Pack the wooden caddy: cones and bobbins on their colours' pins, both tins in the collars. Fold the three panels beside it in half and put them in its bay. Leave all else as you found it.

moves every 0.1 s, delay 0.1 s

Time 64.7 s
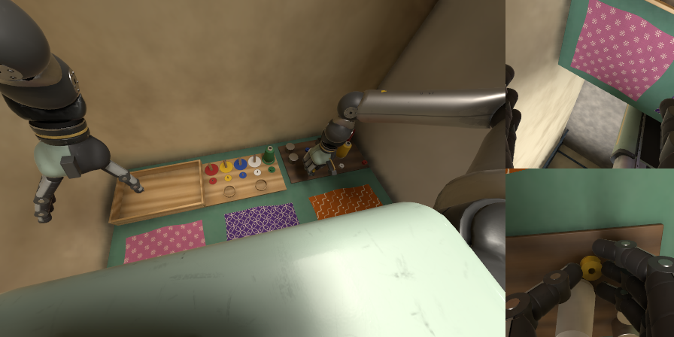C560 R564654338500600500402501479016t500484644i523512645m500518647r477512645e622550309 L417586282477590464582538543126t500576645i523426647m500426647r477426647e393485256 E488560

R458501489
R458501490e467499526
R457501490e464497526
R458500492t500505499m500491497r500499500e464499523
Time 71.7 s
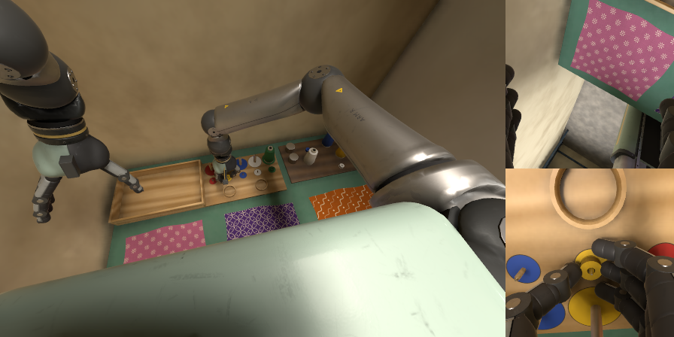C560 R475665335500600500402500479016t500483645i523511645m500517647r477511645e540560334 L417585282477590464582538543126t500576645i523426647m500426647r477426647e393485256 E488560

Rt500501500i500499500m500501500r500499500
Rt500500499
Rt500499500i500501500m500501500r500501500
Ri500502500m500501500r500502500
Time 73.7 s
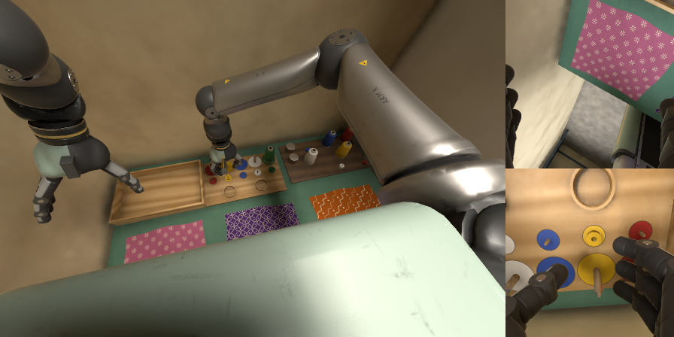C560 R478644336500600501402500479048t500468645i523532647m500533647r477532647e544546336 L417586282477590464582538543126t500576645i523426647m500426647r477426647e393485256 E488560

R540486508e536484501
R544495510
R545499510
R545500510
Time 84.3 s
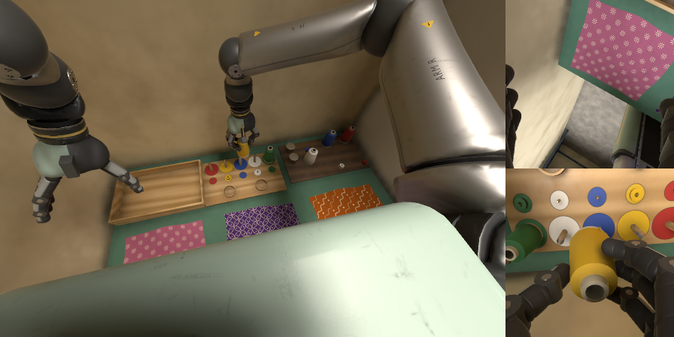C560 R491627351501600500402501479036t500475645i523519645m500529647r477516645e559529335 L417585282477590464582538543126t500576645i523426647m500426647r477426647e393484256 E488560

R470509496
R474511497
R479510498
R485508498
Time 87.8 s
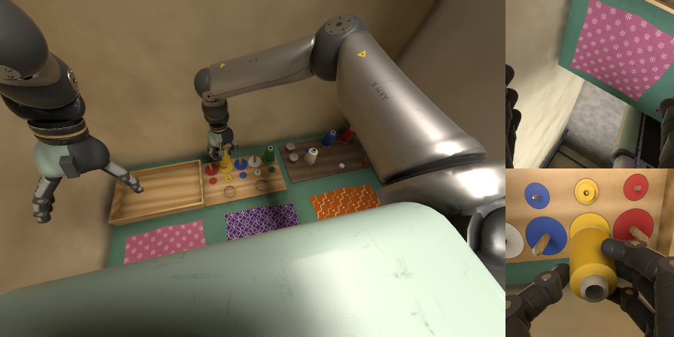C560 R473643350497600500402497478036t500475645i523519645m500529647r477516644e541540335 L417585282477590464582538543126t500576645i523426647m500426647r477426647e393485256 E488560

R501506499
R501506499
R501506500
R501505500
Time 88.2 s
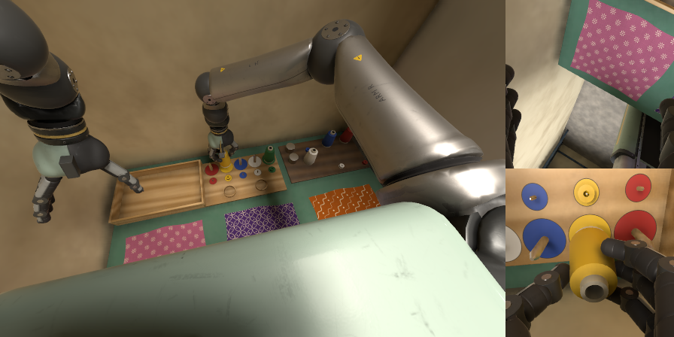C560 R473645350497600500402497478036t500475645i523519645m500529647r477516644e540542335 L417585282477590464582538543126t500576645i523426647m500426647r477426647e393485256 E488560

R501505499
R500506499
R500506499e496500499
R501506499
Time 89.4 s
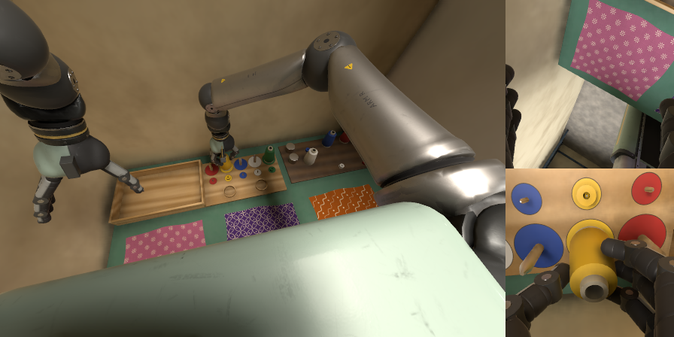C560 R473652350497600500402497478036t500475645i523519645m500529647r477516644e539546334 L417586282477590464582538543126t500576645i523426647m500426647r477426647e393485256 E488560

hold
R501502500
R501502500
R501502499
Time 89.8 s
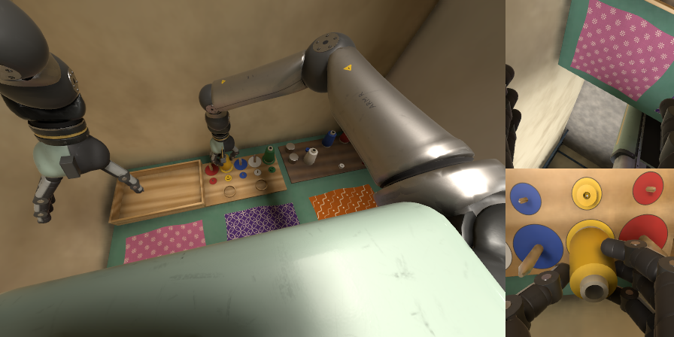C560 R473653350497600501402497478036t500475645i523519645m500529647r477516644e538546334 L417586282477590464582538543126t500576645i523426647m500426647r477426647e393485256 E488560

R500502499
hold
R501502499
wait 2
R501500499
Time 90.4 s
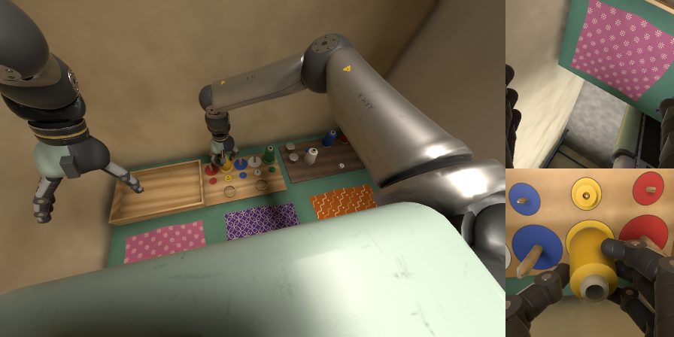C560 R473653350497600501402497478036t500475645i523519645m500529647r477516644e538547334 L417586282477590464582538543126t500576645i523426647m500426647r477426647e393485256 E488560

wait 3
Rt500510497m500485496r500500501
Rt500504499i500498499m500494499r500500501
Rt500499500i500501500m500501500r500500499
Rr500501499
Ri500501500m500501500
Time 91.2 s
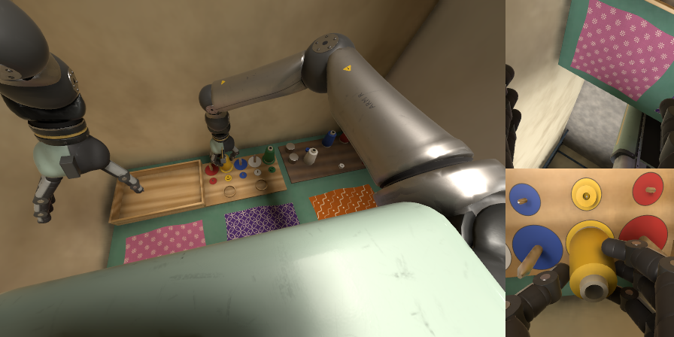C560 R473653350497600501402497478039t500474645i523520645m500530647r477516645e538547334 L417586282477590464582538543126t500576645i523426647m500426647r477426647e393485256 E488560

R500501500t500499500i500501500r500502500
Rt500497500i500503500m500502500r500503500
R501501499t500493500i500509501m500506500r500509501
Rt500490500i500513501m500509499r500514502
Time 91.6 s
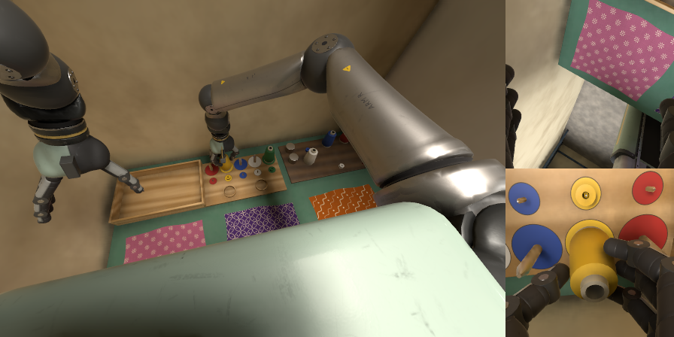C560 R472653350497600501402497478042t500472645i523522645m500532647r477519644e538547334 L417586282477590464582538543126t500576645i523426647m500426647r477426647e393485256 E488560

Rm500506499r500514502
Rt500495500m500502500
Rm500499500
Ri500502501m500497500
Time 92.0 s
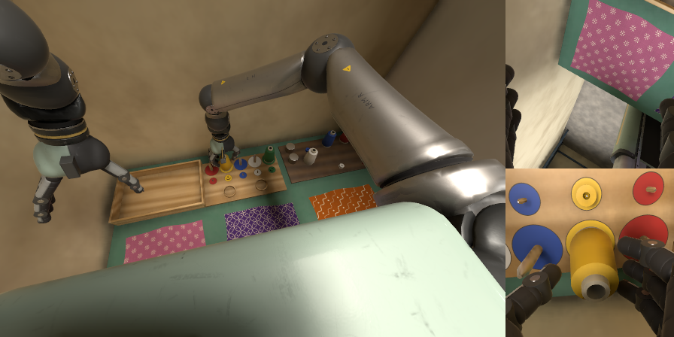C560 R473653350497600501402497478056t500464645i523533646m500538647r477533646e538547334 L417586282477590464582538543126t500576645i523426647m500426647r477426647e393485256 E488560

R501498499
R501494499r500501500
R501487499
R501479499
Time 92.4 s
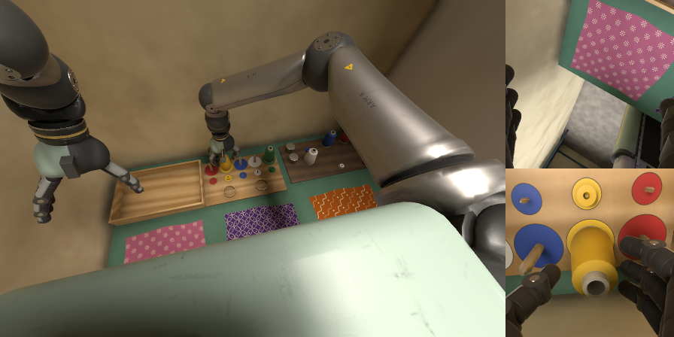C560 R473651350497600501402497478054t500464645i523535647m500536647r477534646e539546334 L417586282477590464582538543126t500576645i523426647m500426647r477426647e393485256 E488560

R504472499
R511470499
R524478499
R539489499t500502500i500498500m500499500r500499500e535488503
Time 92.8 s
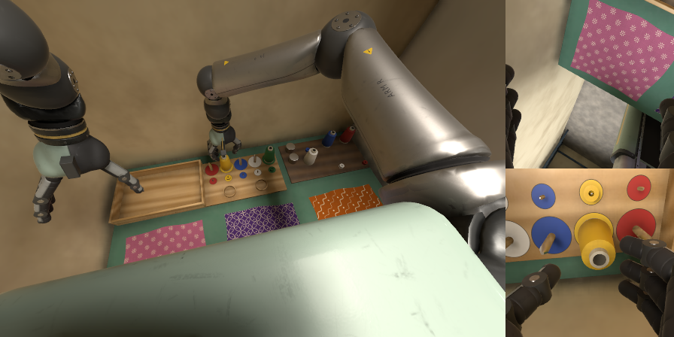C560 R476639350497600501402497478054t500464645i523535647m500536647r477534646e543539335 L417586282477590464582538543126t500576645i523426647m500426647r477426647e393485256 E488560

R546497499t500505500i500495500m500495500r500495500e541491502
R547500499t500505500i500495500m500492500e541494500
R547501498499500499500t500505500i500494500m500495500r500495500
R546500498t500505500i500494500m500495500r500495500
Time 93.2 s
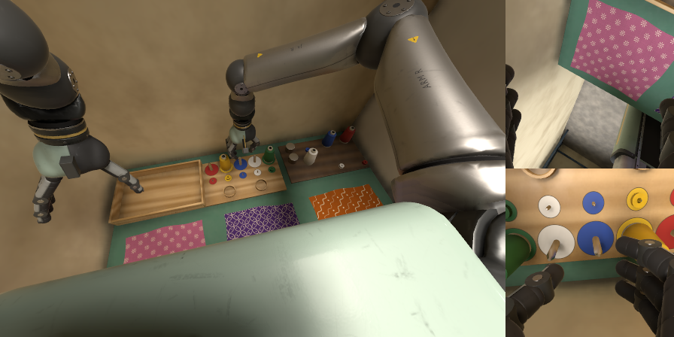C560 R495638350497600501402497478046t500467645i523531647m500530647r477531646e560535336 L417585282477590464582538543126t500576645i523426647m500426647r477426647e393485256 E488560

R546501499t500505500i500495500m500495500r500495500
R547501499t500503499i500498499m500498500r500499500
R547501498500500499500t500508498i500496499m500496499r500497499e539496490
R546501498t500501500i500499500m500499500r500500501e536496488
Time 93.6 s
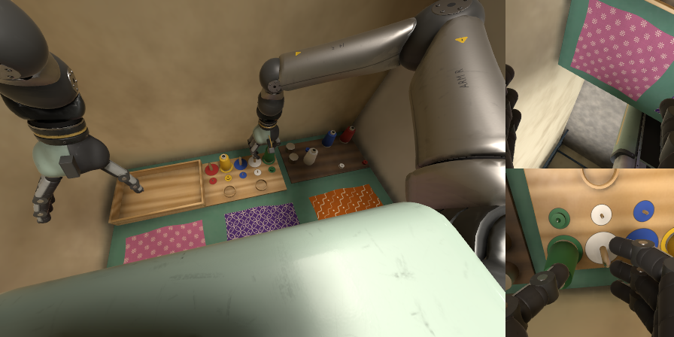C560 R515638349498600500402498479037t500472645i523526647m500526647r477527646e579534333 L417585282477590464582538543126t500576645i523426647m500426647r477426647e393485256 E488560

R545501499t500505499i500497500m500497500r500497500e536497486
R545501499t500499500i500501500m500500501r500499500
R546500499t500499501
R546501498500501499500t500498501i500501500m500501500
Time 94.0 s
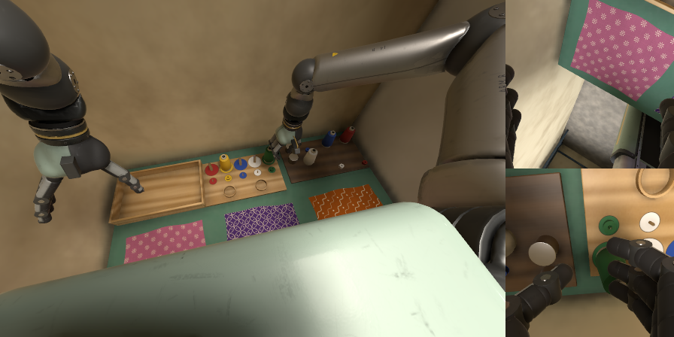C560 R536638349498600500402498478032t500475644i523524646m500525647r477525646e596534327 L417586282477590464582538543126t500576645i523426647m500426647r477426647e393485256 E488560

R545501498
R545500499e531500477
R547500499500500499500e531500475
R545501498e530503474
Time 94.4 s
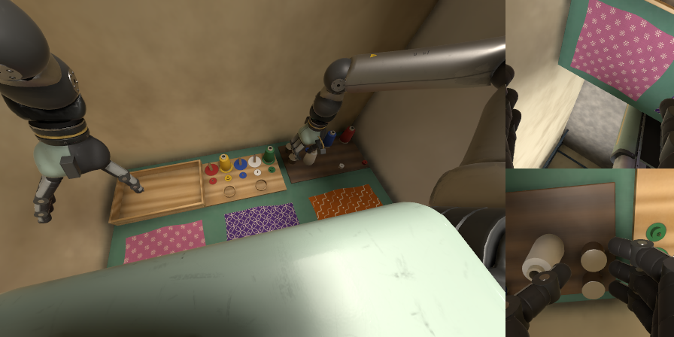C560 R556638349499600500402499479034t500473645i523525646m500525647r477525646e612534317 L417586282477590464582538543126t500576645i523426647m500426647r477426647e393485256 E488560

R545501498e527505474
R546501499
R546502499500500499500
R546503499
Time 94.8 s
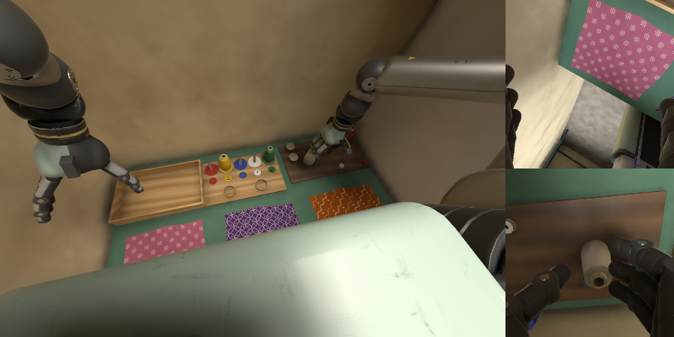C560 R576638348499600499402499479034t500473645i523525646m500525647r477525646e625537305 L417585282477590464582538543126t500576645i523426647m500426647r477426647e393485256 E488560

R544507500
R543512501
R541518502501500499500
R537523502e508515488
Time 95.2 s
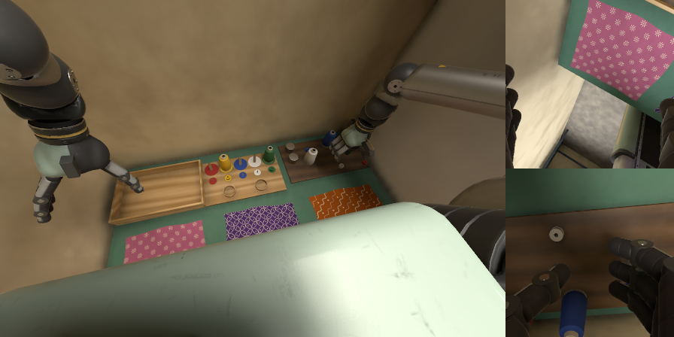C560 R595642349499600499402499479034t500473645i523525646m500525647r477525646e633542294 L417585282477590464582538543126t500576645i523426647m500426647r477426647e393485256 E488560

R528529501e505515494
R518532501e501512501
R508530501e497510506
R502525500
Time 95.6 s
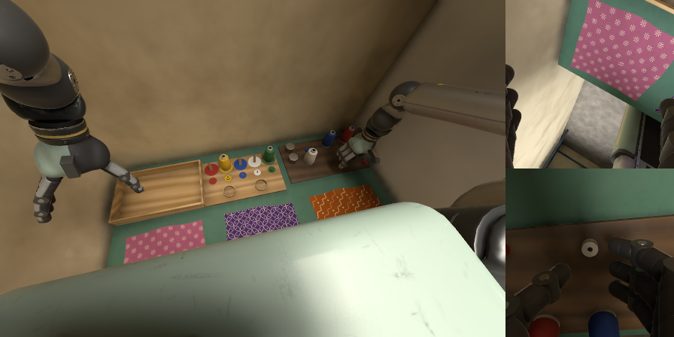C560 R606655350500600499402499479034t500473645i523525646m500525647r477525646e635548291 L417585282477590464582538543126t500576645i523426647m500426647r477426647e393485256 E488560

R499518499
R499512498
R500506498
R500502499
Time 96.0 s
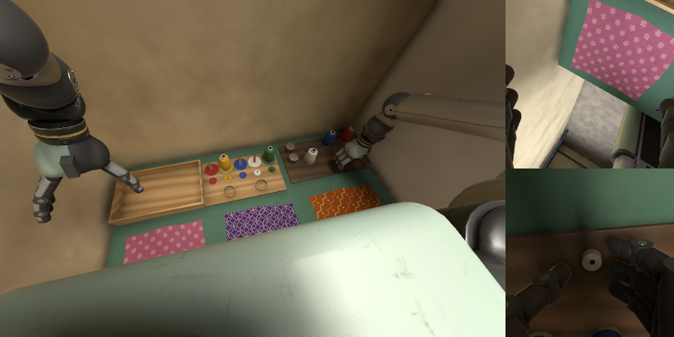C560 R606662349500600500402500479034t500473645i523525646m500525647r477525646e633550294 L417585282477590464582538543126t500576645i523426647m500426647r477426647e393485256 E488560

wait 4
R499500499
R498500499
hold
hold
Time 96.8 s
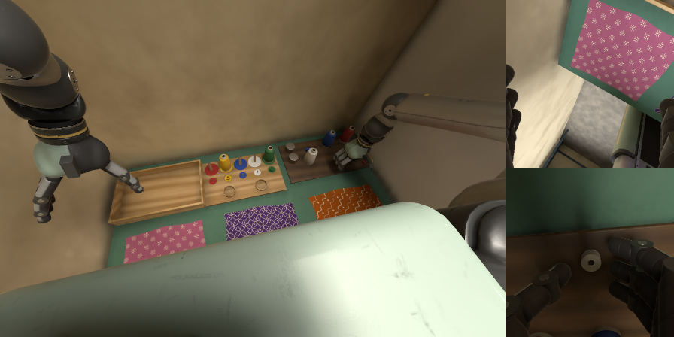C560 R606662350500600500402500479034t500473645i523525646m500525647r477525646e633550294 L417585282477590464582538543126t500576645i523426647m500426647r477426647e393485256 E488560

hold
R500501499m500499500
R499503500
R499505500
R499507500
R499508499
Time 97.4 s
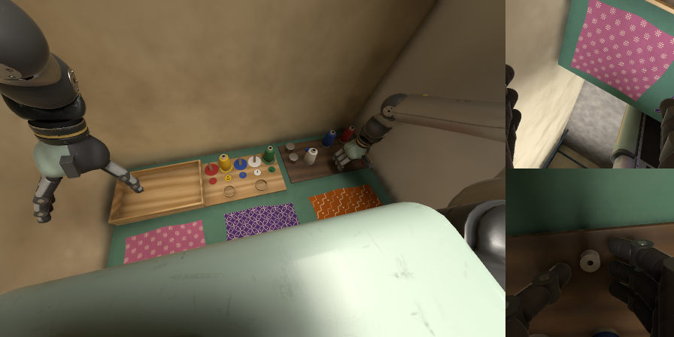C560 R606663350500600500402500479033t500473645i523525646m500524647r477525646e633551294 L417585282477590464582538543126t500576645i523426647m500426647r477426647e393485256 E488560

R499508499
R499506500
R500503499
R500502499
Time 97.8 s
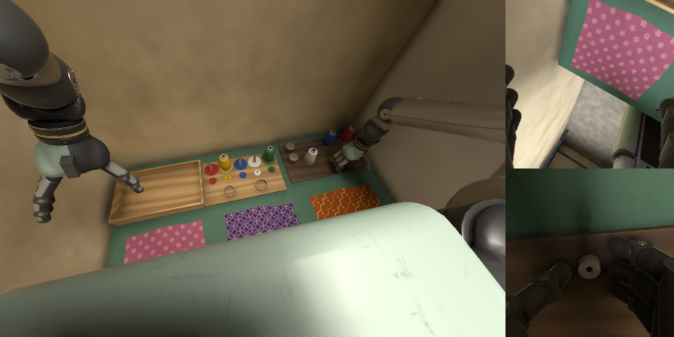C560 R605666350500600500402500479033t500473645i523525646m500524647r477525646e632551296 L417585282477590464582538543126t500576645i523426647m500426647r477426647e393485256 E488560

hold
hold
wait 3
R500501499
R500502499
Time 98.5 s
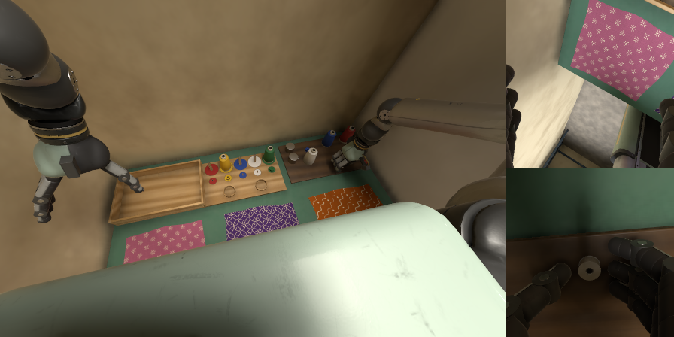C560 R606666350500600500402500479033t500473645i523525646m500524647r477525646e632552296 L417585282477590464582538543126t500576645i523426647m500426647r477426647e393485256 E488560

Rt500504500i500497500m500496500r500497500
Rt500507500i500494500m500493500r500494500
Rt500510500i500491500m500490500r500491500
Rt500505500i500490500m500495500r500491500
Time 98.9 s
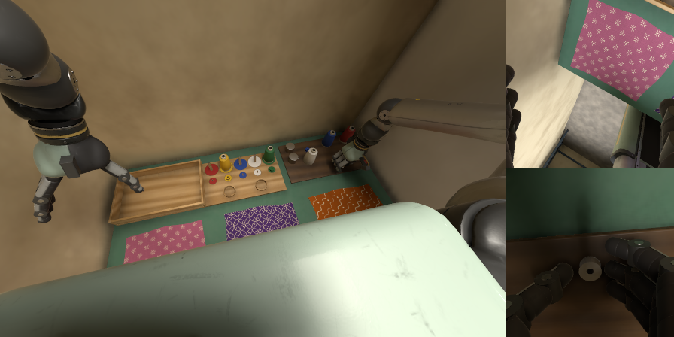C560 R606666350500600500402500479026t500477645i523521646m500520647r477521646e632552296 L417585282477590464582538543126t500576645i523426647m500426647r477426647e393485256 E488560

Rt500506500i500495500m500495500r500496500
Rt500501500i500501500m500499500r500501500
Rt500505499i500501500m500497499r500501500
Rt500507497i500499499m500496498r500498499
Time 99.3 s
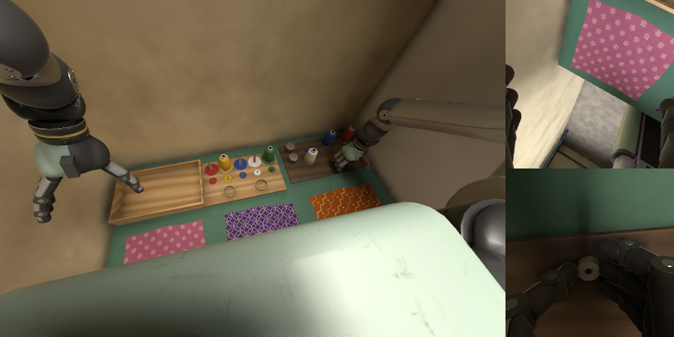C560 R606666350500600500402500479018t500480645i523516647m500516647r477516646e632552296 L417585282477590464582538543126t500576645i523426647m500426647r477426647e393485256 E488560

Rt500509497i500497499m500495498
Rr500497499
Ri500497499m500493498r500497499
hold
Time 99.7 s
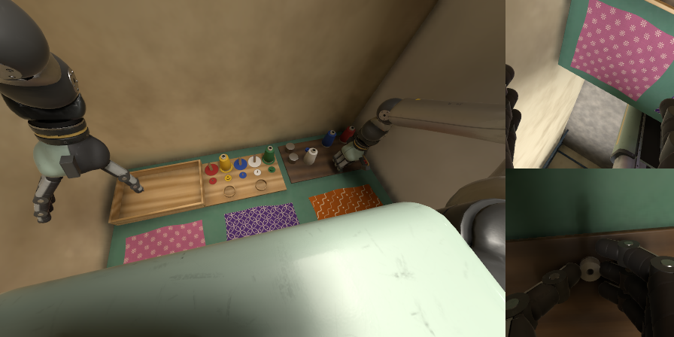C560 R606667350500600500402500479015t500483644i523514646m500516647r477514645e632552296 L417585282477590464582538543126t500576645i523426647m500426647r477426647e393485256 E488560

hold
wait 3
R500499499
R500496499
R499492499
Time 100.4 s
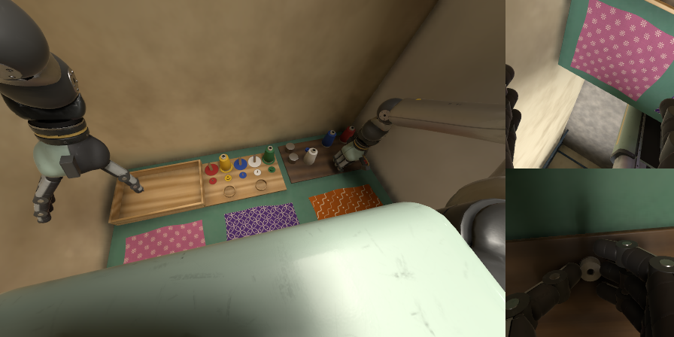C560 R606666350500600500402500479016t500483644i523512645m500517647r477512645e632552296 L417585282477590464582538543126t500576645i523426647m500426647r477426647e393485256 E488560

R499487498e503501495
R499483497500500499500m500491497
R496480496
R488481494
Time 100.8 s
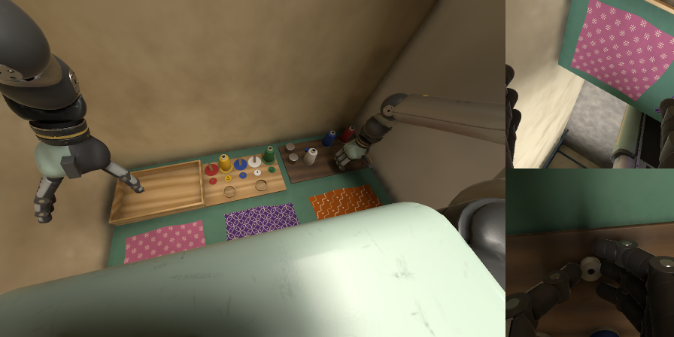C560 R605661350500600500402500479015t500484644i523512645m500517647r477512645e634552293 L417586282477590464582538543126t500576645i523426647m500426647r477426647e393485256 E488560

R478484492
R470492489
R464497488
R460501487
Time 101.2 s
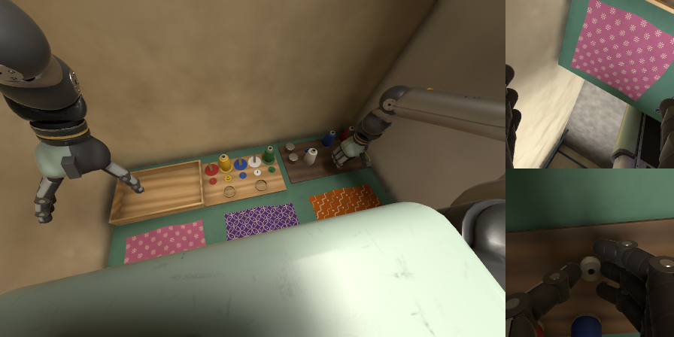C560 R597655347501600500402501479015t500484644i523512645m500517647r477512645e634551293 L417586282477590464582538543126t500576645i523426647m500426647r477426647e393485256 E488560

R459501487
R459501488e488497520
R459501488
R458500489
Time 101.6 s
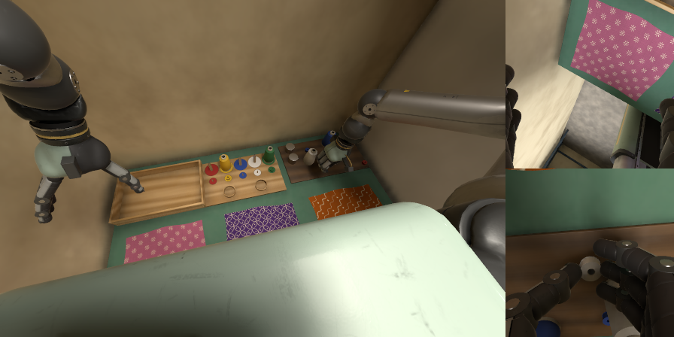C560 R580655341501600500402501479015t500484644i523512645m500517647r477512645e629550300 L417586282477590464582538543126t500576645i523426647m500426647r477426647e393485256 E488560

R458500489499500501500
R458501490
R459501491e474500526
R459501492e470495528
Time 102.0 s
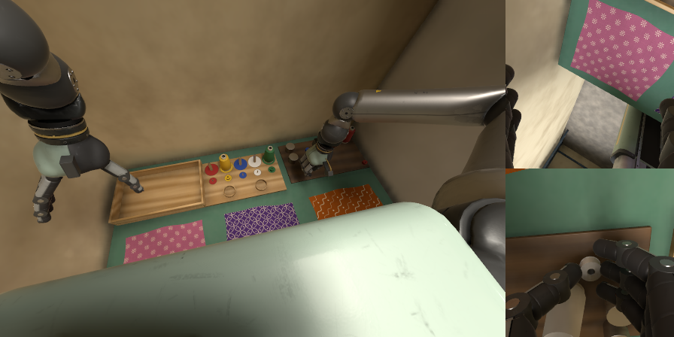C560 R561654337500600500402500479015t500484644i523512645m500517647r477512645e621551311 L417585282477590464582538543126t500576645i523426647m500426647r477426647e393485256 E488560

R458501492e467496527
R458500491
R459500492
R459501495
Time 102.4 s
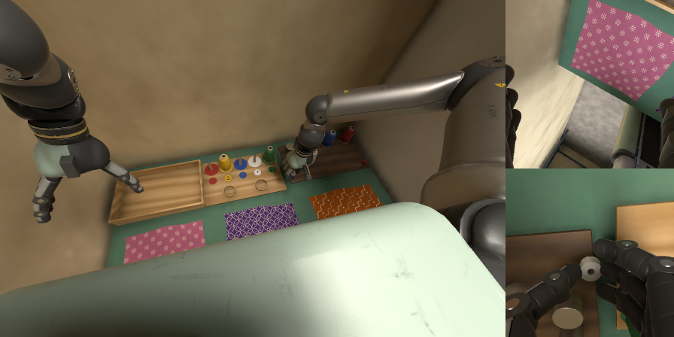C560 R543654334501600500402500479015t500484644i523512645m500517647r477512645e607550322 L417585282477590464582538543126t500576645i523426647m500426647r477426647e393485256 E488560

R458502498
R460501504
R463501510e462498515
R468501513e467499511
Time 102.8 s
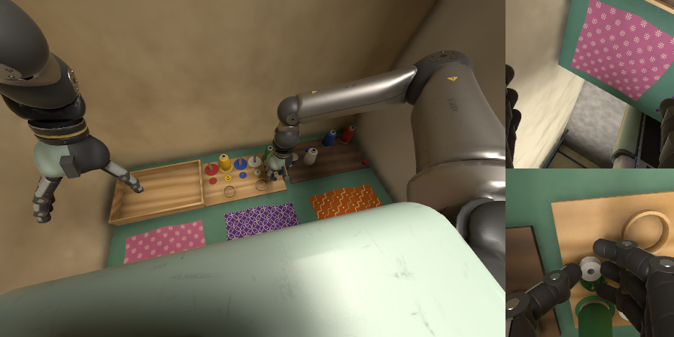C560 R525655334501600500402500479015t500484644i523512645m500517647r477512645e590552331 L417585282477590464582538543126t500576645i523426647m500426647r477426647e393485256 E488560

R472501513e473502508
R478503511m500490496e477502506
R482505510
R487507508
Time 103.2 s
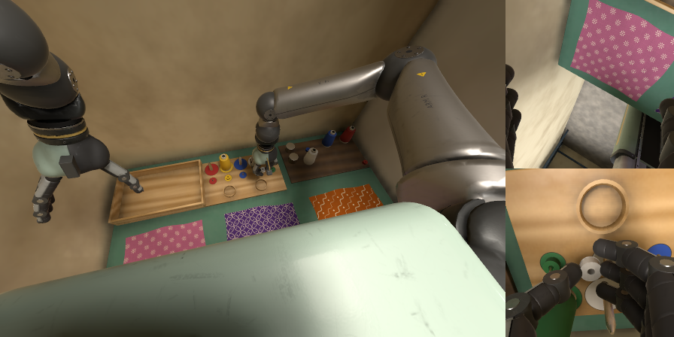C560 R512655339501600500402501479015t500484644i523512645m500517647r477512645e577552335 L417585282477590464582538542126t500576645i523426647m500426647r477426647e393484256 E488560

R493510504
R497508502
R499506500
hold
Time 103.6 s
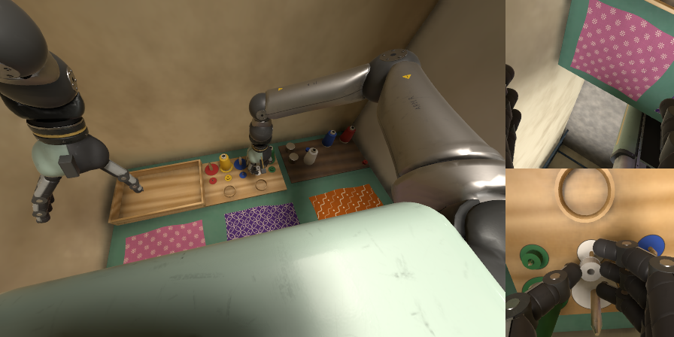C560 R508658342500600500402500479015t500484644i523512645m500516647r477512645e573554335 L417585282477590464582538543126t500576645i523426647m500426647r477426647e393484255 E488560

hold
R500501500
hold
hold
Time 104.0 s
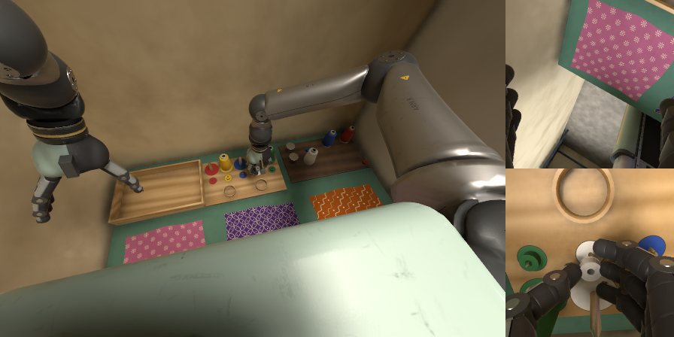C560 R508659342500600500402500479015t500484644i523512645m500516647r477512645e573554336 L417585282477590464582538543126t500576645i523426647m500426647r477426647e393484256 E488560

R501501499
R501502499
R500503499
R500503499
R500503499
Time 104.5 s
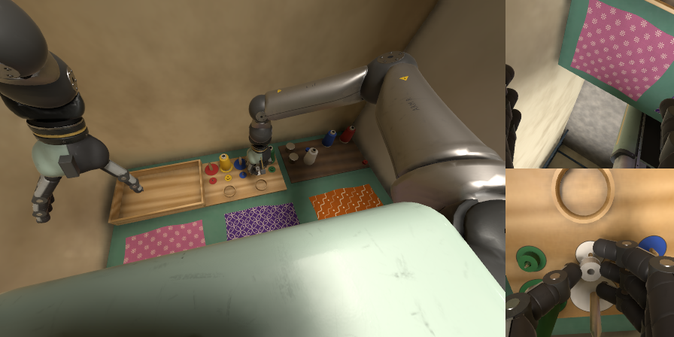C560 R508659342500600500402500479015t500484644i523512645m500516647r477512645e573555336 L417585282477590464582538543126t500576645i523426647m500426647r477426647e393484256 E488560

R501504499
R501504499
R500504499
R500503499
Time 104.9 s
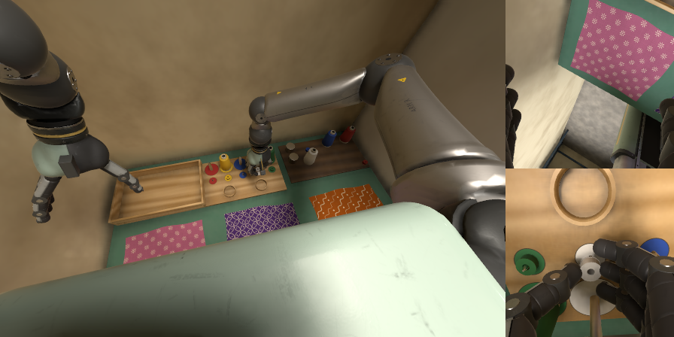C560 R508661342500600500402500479015t500484644i523512645m500516647r477512645e573555335 L417585282477590464582538543126t500576645i523426647m500426647r477426647e393484256 E488560

R500503499
R500503500
R500504499
R500504499
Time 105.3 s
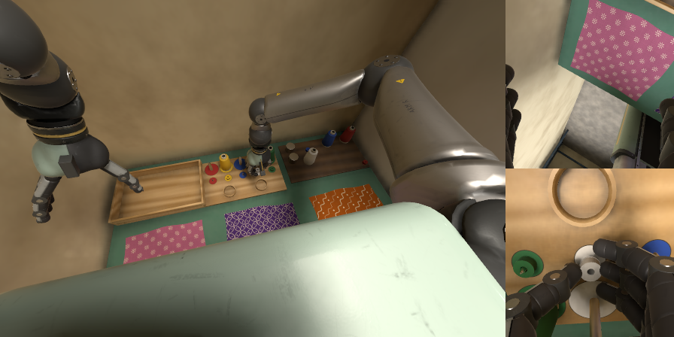C560 R508662342500600500402500479015t500484644i523512645m500516647r477512645e572556336 L417585282477590464582538543126t500576645i523426647m500426647r477426647e393484256 E488560

R501504499
R501504499
R500504499
R500503499
